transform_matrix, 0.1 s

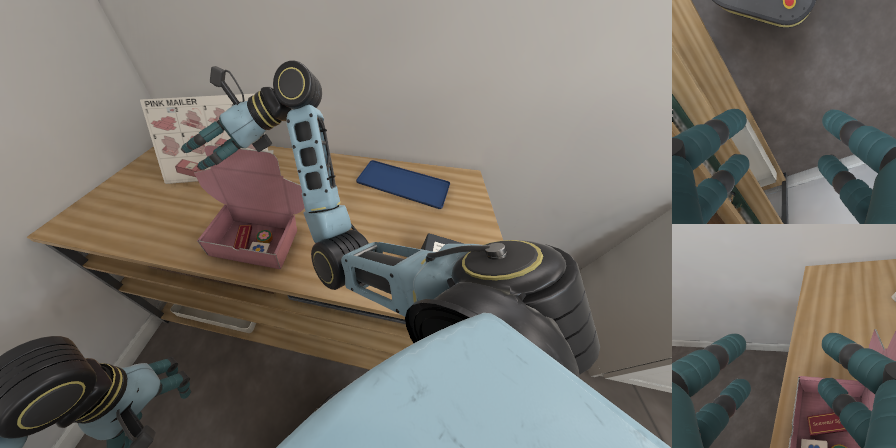R 596 -133 1149, 53 71 -47, 73 -66 -18, 51, tips 19 -33 131, 19 34 131, -19 33 131, -19 -33 131. L 342 151 883, -1 0 -100, -24 97 0, 51, tips 19 34 131, 19 -33 131, -19 -34 131, -19 34 131. Base. Head -41 48. Camera 112 -52 1395, 50 -44 -74, -66 -75 0
right matrix: 0.438 0.727 0.528 0.596 0.244 -0.662 0.709 -0.133 0.865 -0.182 -0.467 1.149; gripper: 0.051; thumb: 0.019 -0.033 0.131; index: 0.019 0.034 0.131; middle: -0.019 0.033 0.131; ring: -0.019 -0.033 0.131
left matrix: -0.971 -0.239 -0.008 0.342 -0.239 0.971 0.001 0.151 0.008 0.003 -1.000 0.883; gripper: 0.051; thumb: 0.019 0.034 0.131; index: 0.019 -0.033 0.131; middle: -0.019 -0.034 0.131; ring: -0.019 0.034 0.131
base: 0.000 0.000 0.000
head: -0.716 0.837

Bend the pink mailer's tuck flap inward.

right matrix: 0.439 0.727 0.528 0.596 0.244 -0.662 0.708 -0.132 0.865 -0.182 -0.468 1.149
left matrix: -0.971 -0.239 -0.009 0.342 -0.239 0.971 0.000 0.152 0.008 0.002 -1.000 0.883; index: 0.019 -0.034 0.131
base: 0.022 0.033 -0.104
head: -0.713 0.837
